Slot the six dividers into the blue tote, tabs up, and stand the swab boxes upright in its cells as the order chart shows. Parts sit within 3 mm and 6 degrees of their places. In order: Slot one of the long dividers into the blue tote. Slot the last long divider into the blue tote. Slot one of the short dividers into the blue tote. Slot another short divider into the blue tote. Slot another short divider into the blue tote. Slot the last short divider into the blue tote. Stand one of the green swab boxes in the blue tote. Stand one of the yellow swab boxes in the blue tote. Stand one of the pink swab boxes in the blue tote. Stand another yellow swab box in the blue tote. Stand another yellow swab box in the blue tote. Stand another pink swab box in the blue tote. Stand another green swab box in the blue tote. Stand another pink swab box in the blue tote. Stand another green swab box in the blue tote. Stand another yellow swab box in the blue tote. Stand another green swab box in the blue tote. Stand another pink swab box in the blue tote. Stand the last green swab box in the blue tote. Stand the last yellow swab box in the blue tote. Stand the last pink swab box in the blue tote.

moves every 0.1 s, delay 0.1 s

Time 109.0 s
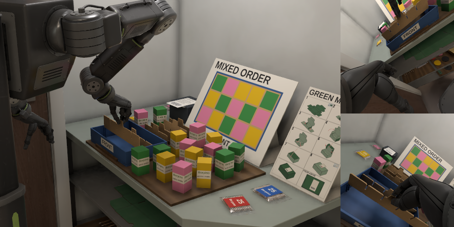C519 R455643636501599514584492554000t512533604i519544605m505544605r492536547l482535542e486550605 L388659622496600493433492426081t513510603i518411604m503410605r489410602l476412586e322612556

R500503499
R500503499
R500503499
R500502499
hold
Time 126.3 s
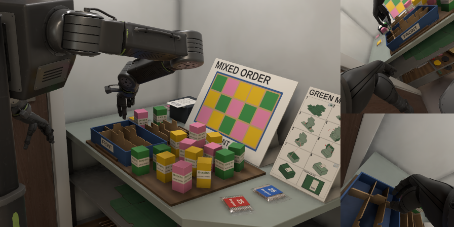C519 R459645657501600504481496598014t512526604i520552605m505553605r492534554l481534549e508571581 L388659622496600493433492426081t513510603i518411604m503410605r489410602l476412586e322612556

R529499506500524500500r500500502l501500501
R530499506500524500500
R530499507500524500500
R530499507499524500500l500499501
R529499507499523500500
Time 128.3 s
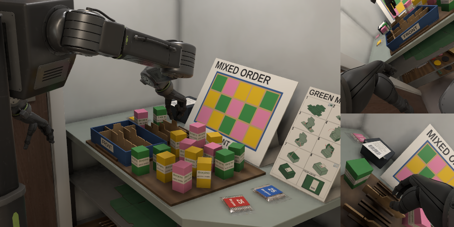C519 R501650667500600500582500557014t512526605i520552605m505553605r492534556l482532550e502579585 L388659622496600493433492426081t513510603i518411604m503410605r489410602l476412586e322611556

R499500499
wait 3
R499503500
R498507501
R497510501
R498510501
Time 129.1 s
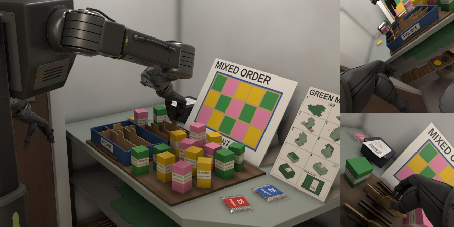C519 R500652667500600500582500557014t512526605i520552605m505553605r492534556l482532550e501580585 L388659622496600493433492426081t513510603i518411604m503410605r489410602l476412586e322611556

R499507500
hold
R500501499
hold
hold
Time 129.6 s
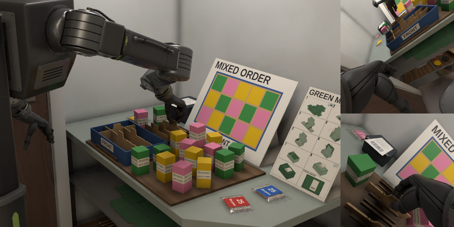C519 R500654668500600500582500557014t512526605i520552605m505553605r492534556l482532550e500582586 L388659622496600493433492426081t513510603i518411604m503410605r489410602l476412586e322611556

hold
R499499499500501500500t500505500i500495500m500496500
hold
Rt500505500i500494500m500496500
Rt500505500i500494500m500496500
Rt500505500i500494500m500496500
Rt500505500m500496500
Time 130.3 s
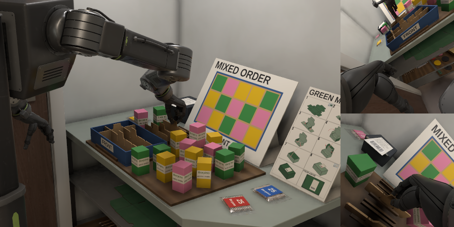C519 R500654667500600500583500556002t512532605i520546606m505547605r492534556l482532550e500582586 L388659622496600493433492426081t513510603i518411604m503410605r489410602l476412586e322611556

R500496499t500500499i499498499m500495500
R500490499t501505498i499496498m500499499
R499478499t501511496i498494498m500498498r500500498l500501498
R499463499t502517494i499495498m500498498l501500498
R499455499501498500500m500497498r500500497l501500498
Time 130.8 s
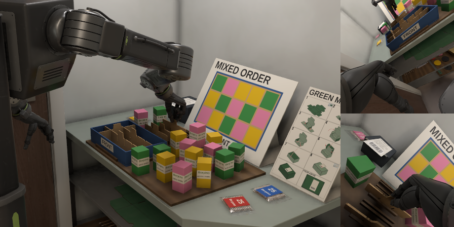C519 R500648667500600500583500556000t512533605i520542605m505545605r492534554l482533549e502579585 L388659622496600493433492426081t513510603i518411604m503410605r489410602l476412586e322611556

R500455499501493500500m500495497l501500498e516476493
R499460499501487500500t503514495r500500498
R498465499501482500500m499494497r500500498l500500498
R495472497501478501500
R490479494501477501500i499497499r500500498l500500498
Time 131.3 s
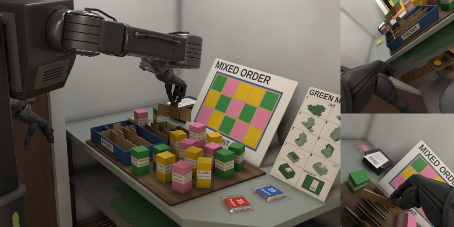C519 R500632667500600501571499570000t511533605i520541605m505545605r492534551l482533546e509570580 L388659622496600493433492426081t513510603i518411604m503410605r489410602l476412586e322612556

R484487490501476501500
R478493488501476501500r500500498l500501498
R474497486501475501500
R472499485501475501500e508496486
R472500484501475501500r500501499l500501499e507495488
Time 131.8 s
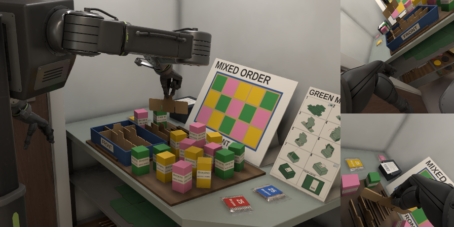C519 R492629663499600502546499589000t512533605i520542605m505545605r492533549l482534544e514568573 L388659622496600493433492426081t513510603i518411604m503410605r489410602l476412586e322612556

R472500484501476501500
R472501484501476501500
R471501484501476501500
R471501484501476501500r500501499
R471500484501476501500
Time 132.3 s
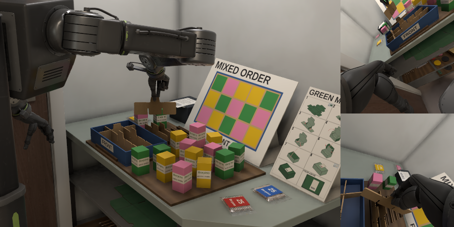C519 R481629657497600503512497599000t512533605i520542606m505545605r492534548l482535543e516567568 L388659622496600493433492426081t513510603i518411604m503410605r489410602l476412586e322612556

R472500485501475501500
R472500485501475501500e502493498
R471500485501475501500e501492501
R471500485501476501500e501490502
R471501484501476501500
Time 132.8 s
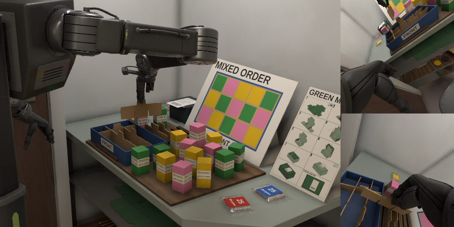C519 R469630651495600503477496597000t512533605i520542606m505545605r492535547l482535543e517565567 L388659622496600493433492426081t513510603i518411604m503410605r489410602l476412586e322612556

R472501485501476501500
R474505486501478501500
R478509488501481501500
R484517491500486501500
R490524494
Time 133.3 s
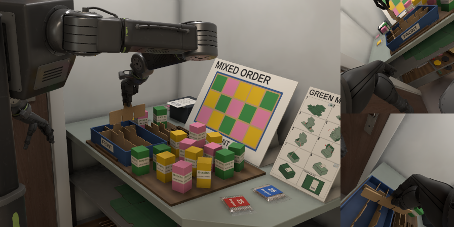C519 R458633645493600503446494584000t512533605i520542606m505545605r492535547l482535543e516563570 L388659622496600493433492426081t513510603i518411604m503410605r489410602l476412586e322612556

R495523497
R498515498500499500500t504514495m500493497r499501499
hold
hold
hold
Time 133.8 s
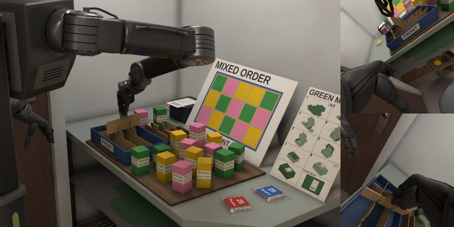C519 R457639645492600502444494582000t512533605i520542606m506545605r491536547l482535543e515566571 L388659622496600493433492426081t513510603i518411604m503410605r489410602l476412586e322612556

R500500500499505500500
R500501501497509500500
R499501501496513500500
R499501501496513500500
R499502501497509500500
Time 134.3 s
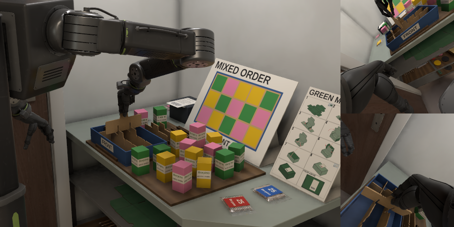C519 R457639645492600499454497589000t512533605i520542606m506545605r491536547l482535543e515569571 L388659622496600493433492426081t513510603i518411604m503410605r489410602l476412586e322612556

R499504500499505500500
R499505500
R499506499
R500505499
hold
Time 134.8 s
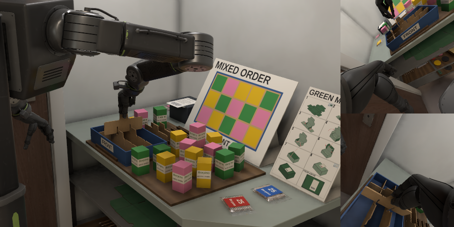C519 R457641645492600499458498591000t512533605i520542606m506545605r491536547l482535543e514571571 L388659622496600493433492426081t513510603i518411604m503410605r489410602l476412586e322612556

R501501500
hold
R500500500500500499500
hold
R498501499502500497500i499497499m499493496
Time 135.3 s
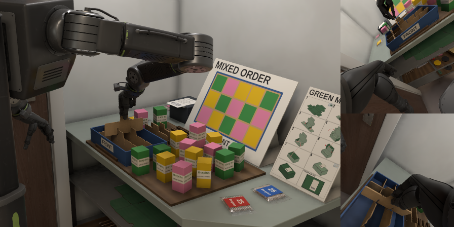C519 R457642645493600499458498591000t512533605i520542606m506545605r491536547l482535543e514571571 L388659622496600493433492426081t513510603i518411604m503410605r489410602l476412586e322612556

R497502498503500496500
R497504497
R498505498
R498506498
R499506499
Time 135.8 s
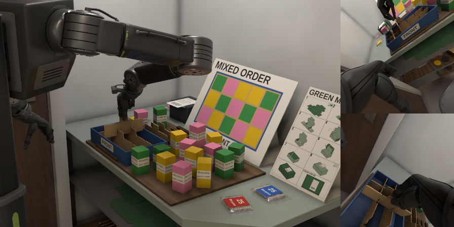C519 R456643645496600501458497591000t513533605i520543606m505544604r491536547l482535543e514573570 L388659622496600493433492426081t513510603i518411604m503410605r489410602l476412586e322612556

hold
hold
hold
hold
R499500500499495501500
R499500500499491501500e500485509
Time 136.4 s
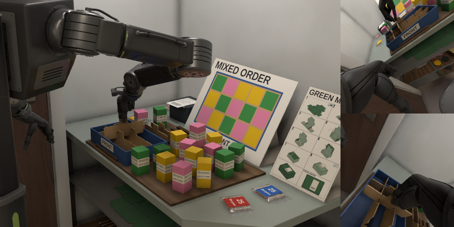C519 R456645645496600501457497590000t513533605i521543606m505544604r491536547l482535543e513574570 L388659622496600493433492426081t513510603i518411604m503410605r489410602l476412586e322612556

hold
hold
hold
hold
hold
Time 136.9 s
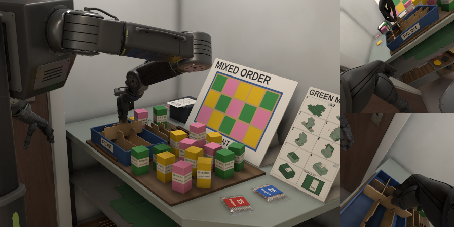C519 R456645645495600500451498587000t513533605i521543606m505544604r491536547l482535543e513570573 L388659622496600493433492426081t513510603i518411604m503410605r489410602l476412586e322612556

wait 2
R500502499499499501500
R500504499
R500506500499499501500
R500506500
R500507499
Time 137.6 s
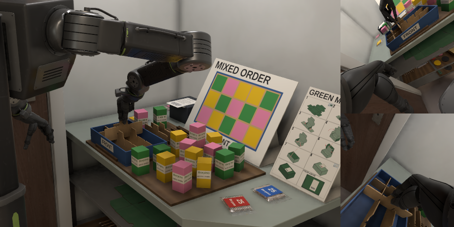C519 R456647645494600499450498586000t513533605i521543606m505544604r491536547l482535543e513571573 L388659622496600493433492426081t513510603i518411604m503410605r489410602l476412586e322612556

R500507499
R499509499
R499511499
R499513499
R500512499
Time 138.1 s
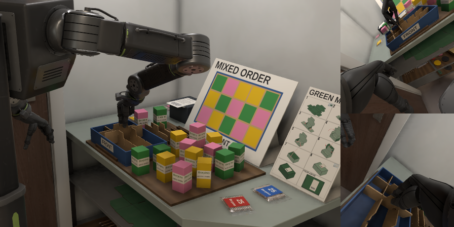C519 R456650645494600499450498586000t513533605i521543606m505544604r491536547l482535543e512573574 L388659622496600493433492426081t513510603i518411604m503410605r489410602l476412586e322612556

R499509499
hold
hold
hold
R500501500t501507497i500498499m499497498
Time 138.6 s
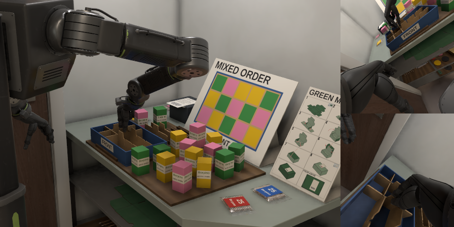C519 R456653645494600499450498586000t513533605i521543606m505544604r491536547l482535543e511575574 L388659622496600493433492426081t513510603i518411604m503410605r489410602l476412586e322612556

Rt499500500i500501500m500499500
Rt500499500m500501500
Rt500499500i500503501m501502500
Rt500499500i500504501m500503500
R500499499t500498500i500505501m500504500
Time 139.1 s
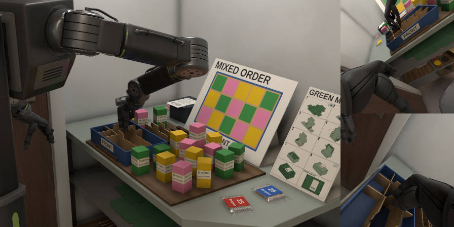C519 R456654645494600499450498586003t512530605i520544606m506547604r491536547l482535543e511575574 L388659622496600493433492426081t513510603i518411604m503410605r489410602l476412586e322612556

R499491499500502500500t500494499i499509499m500507500r500499503l500500501
R499482499500506500500i500508500m500505501l500498505
R501478500500513499500t500497500i500509500r500499506l500499503
R504479501500519499500i500503499r500499504
R508484503500523499500i500501499r500500503l501500501
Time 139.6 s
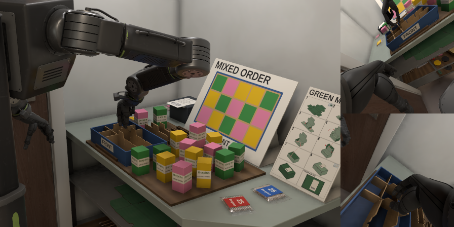C519 R457648645495600499460499592015t512525605i520553606m505552605r491534552l481534546e513575571 L388659622496600493433492426081t513510603i518411604m503410605r489410602l476412586e322612556

R512488505500525499500r500500502
R516493507500525499500
R519497508500525499500r500500502l500500501
R521499509500525499500l500500501e498507499
R521499509499525499500l500500501
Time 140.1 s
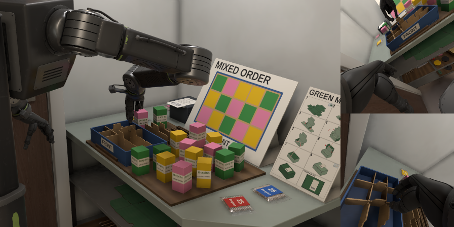C519 R464645648495600500495500600015t512525605i520553605m505552605r491534555l482533548e512580568 L388659622496600493433492426081t513510603i518411604m503410605r489410602l476412586e322612556

R521499509499525499500r500499501l500500501
R521499509499525499500
R522500509500525498500l501500501
R522499509500525498500
R521499509500525498500
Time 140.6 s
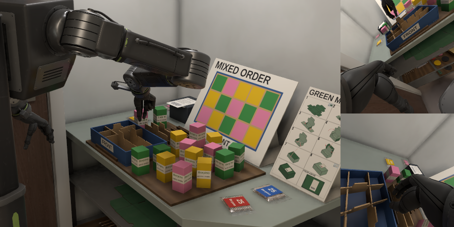C519 R473645652497600500531501595015t512525605i520553605m505552605r491533556l482533549e511582569 L388659622496600493433492426081t513510603i518411604m503410605r489410602l476412586e322612556

R521499509500525499500
R521500509499525499500
R521499509500525499500e492502513
R521499509499525498500
R521499509500525498500e492496517
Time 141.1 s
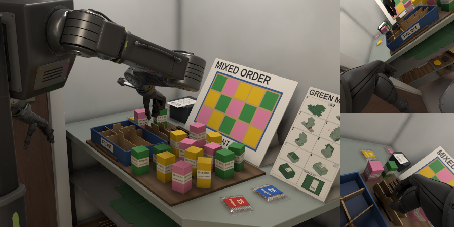C519 R482645656498600501562501578015t512525605i520553605m505552605r491533556l482533549e508584574 L388659622496600493433492426081t513510603i518411604m503410605r489410602l476412586e322612556

R519502508499525498500e491492521
R516505507500523498500e492487522
R512511505500516499500e492488521
R509515504500509499500e494491514
R505513502e496495509
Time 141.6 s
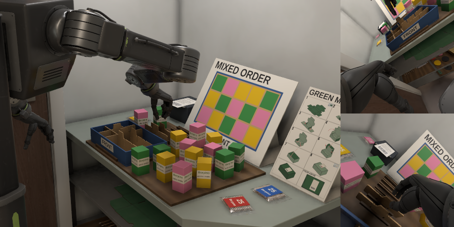C519 R489648659500600500582500557015t512525605i520553605m505552605r491533556l482533549e504581581 L388659622496600493433492426081t513510603i518411604m503410605r489410602l476412586e322612556

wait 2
R499500499
hold
R499500499
hold
R499500499
R499504499
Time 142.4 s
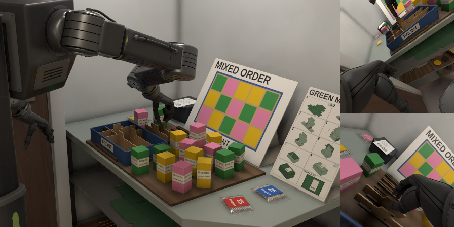C519 R490650659500600500582500557015t512525605i520553605m505552605r491533556l482533549e504580582 L388659622496600493433492426081t513510603i518411604m503410605r489410602l476412586e322612556

R498508500
R498510500
R498510500
R499507500
hold
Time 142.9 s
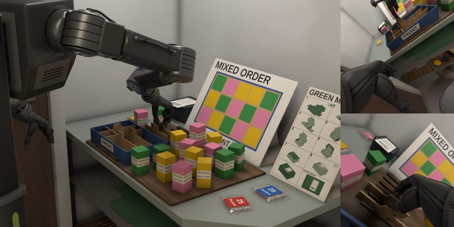C519 R489654660500600500582500557015t512525605i520553605m505552605r491533556l482533549e503582583 L388659622496600493433492426081t513510603i518411604m503410605r489410602l476412586e322612556

hold
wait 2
Rt500506500i500496500m500495500
hold
Rt500506500i500495500m500495500
Rt500506500i500495500m500495500
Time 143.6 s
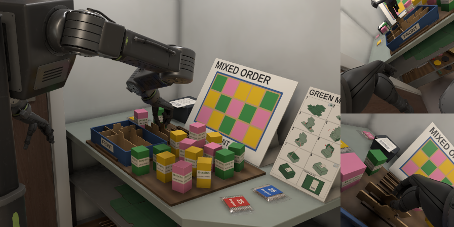C519 R489654660500600500582500557006t512530605i520550605m505548605r491533556l482533549e502582583 L388659622496600493433492426081t513510603i518411604m503410605r489410602l476412586e322612556

Rt500506500i500495500m500495500
Ri500495500m500495500
R500496499t500504499i500499500m500498499
R500490499t501510496i499498498m499497497r500500499
R500478500t502515494i499496497m499495496r500500497l500500498e507484500
